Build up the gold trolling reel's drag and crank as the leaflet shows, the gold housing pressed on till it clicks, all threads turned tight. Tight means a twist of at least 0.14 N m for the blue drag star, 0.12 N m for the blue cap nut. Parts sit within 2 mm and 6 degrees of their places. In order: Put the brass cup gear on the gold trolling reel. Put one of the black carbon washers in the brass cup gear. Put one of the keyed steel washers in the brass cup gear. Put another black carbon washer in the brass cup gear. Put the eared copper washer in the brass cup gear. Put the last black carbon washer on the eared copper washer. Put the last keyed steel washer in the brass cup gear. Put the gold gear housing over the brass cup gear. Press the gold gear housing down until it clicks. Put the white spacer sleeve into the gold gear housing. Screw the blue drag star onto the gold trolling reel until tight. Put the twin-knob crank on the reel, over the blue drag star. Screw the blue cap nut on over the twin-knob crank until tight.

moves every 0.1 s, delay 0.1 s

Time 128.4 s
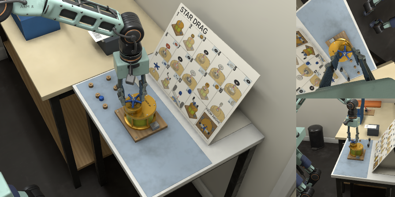C550 R490739450500600500401500483050e414631428

R501500501500556500500
R501500501500553501500
R501500501500545501500
R500500500500530500500
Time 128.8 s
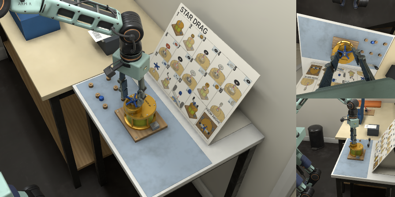C550 R490739451500600500421500561050e411635434

R500500500500517500526
R500500500500508500500
hold
hold
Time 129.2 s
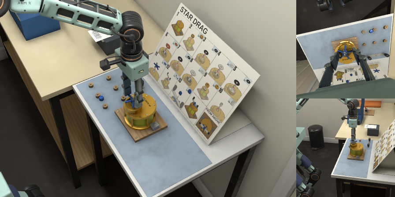C550 R491739451500600500444500583057e409637437

hold
hold
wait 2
R500500499500486500500e501500499
R499500499500470500500
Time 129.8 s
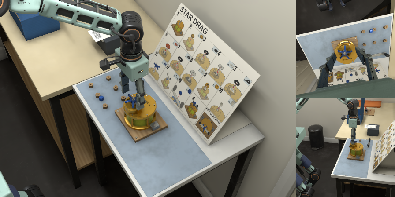C550 R491739451500600500444500583076e409637437

R499500498500456500500
R500500498500447500500
R501500498500442500500
R501500499500442500500
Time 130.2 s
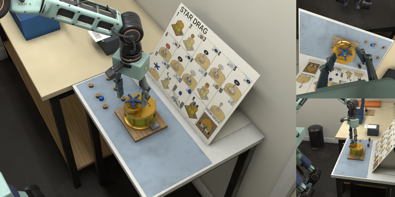C550 R490739450500600499407500536076e411634432

R501500498500442500500
R501500498500442500500
R501500499500442500500
R501499500500443500500
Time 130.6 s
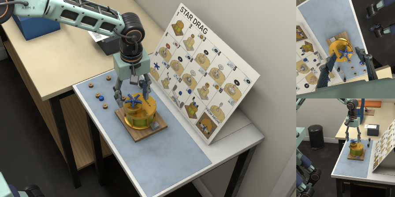C550 R491739449500600499412500452076e415630425

R502499499500443500500
R502500499500442500500
R502500500500442500500
R502500501500443500500
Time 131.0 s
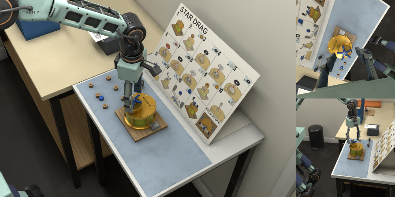C550 R491739449500600500479500402076e420628419

R502500501500443500500e508498491
R501500501500443500500
R501500502500442500500
R501500502500442500500
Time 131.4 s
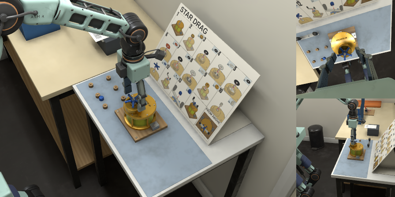C550 R492739450500600500560499420076e423627414

R500500502500443500500
R499500502500443500500
R499500502500442501500
R499500502500442501500
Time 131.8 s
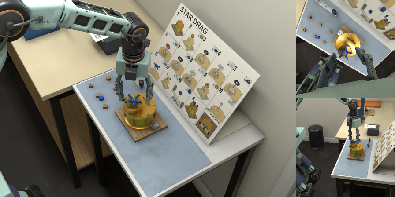C550 R492739451500600500600500494076e427626409

R499501501500442500500
R498500501501443500500
R498500500500443500500e505500492
R498500500500443500500
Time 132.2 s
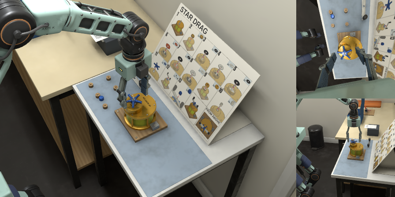C550 R492739451499600500569501573076e431627404

R498500500500443500500
R499500499500444500500
R499500499500448500500
R499500500500456500500
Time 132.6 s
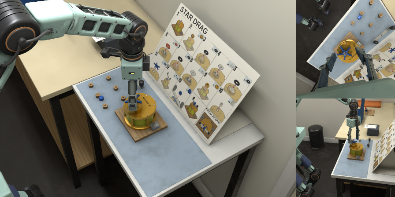C550 R491739451500600499490501600076e434627400

R499500500500470500500
R499500500500483500468
R500500500500493500500
hold
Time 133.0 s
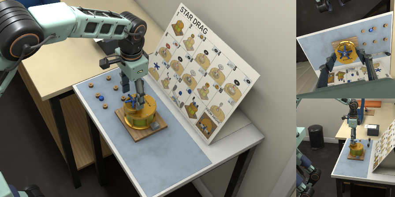C550 R490739451500600499445501584073e435627397

hold
hold
hold
hold
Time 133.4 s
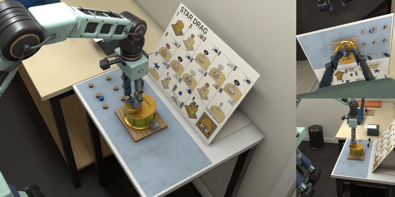C550 R491739451500600499444501583050e436627397

hold
R500500500500514500500
R500500500500530500500
R501500500500544500500
R501500500500552500500
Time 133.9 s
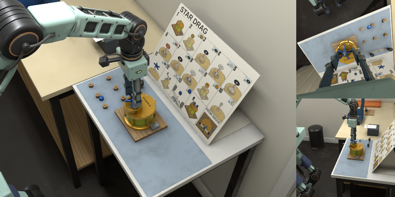C550 R491739451500600499463501593050e435627398

R501500500501556500500
R501500500501557500500
R501500500500558500500
R501500500500557500500e491500513
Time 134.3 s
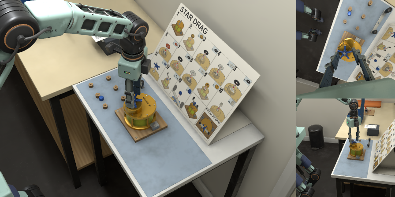C550 R491739451499600499543501590050e432627403

R501500500500557500500
R501500499500558500500
R501500499500558500500
R501500499500558500500
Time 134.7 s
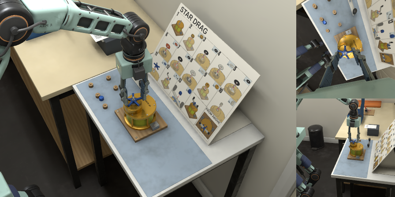C550 R492739451499600500596501527050e428627407

R500500499500557500500
R500500499500557500500
R500500499500558500500
R500500499500557500500
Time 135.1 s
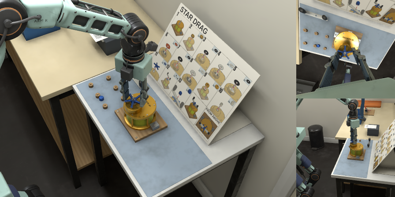C550 R492739450500600500583500444050e425627412

R500500500500557500500e490502515
R500500500500558500500
R500500500500557500500
R499500500500558500500
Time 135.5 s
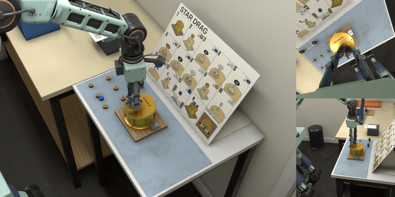C550 R491739449500600500513500401050e421627417

R499500500500559500500
R499500500500558500500
R500501501500558500500
R500501501500558500500
